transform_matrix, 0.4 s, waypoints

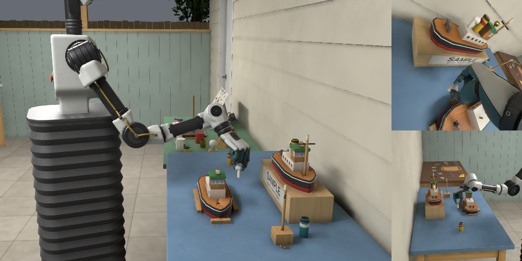R 537 -398 88, 1 -1 -100, 55 -83 1, 6, tips 15 32 124, 16 60 125, 7 45 62, -10 43 56, -22 42 51. Base. Camera -97 -1679 577, 33 91 -24, 94 -34 1
matrix: 0.833 0.554 0.005 0.537 0.554 -0.832 -0.008 -0.398 0.000 0.010 -1.000 0.088; gripper: 0.006; thumb: 0.015 0.032 0.124; index: 0.016 0.060 0.125; middle: 0.007 0.045 0.062; ring: -0.010 0.043 0.056; little: -0.022 0.042 0.051
base: 0.000 0.000 0.000

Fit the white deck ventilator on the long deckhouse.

matrix: 0.629 0.777 0.005 0.521 0.777 -0.629 -0.007 -0.403 -0.002 0.008 -1.000 0.096; gripper: 0.000; thumb: 0.016 0.046 0.120; index: 0.018 0.046 0.120; little: -0.022 0.042 0.050
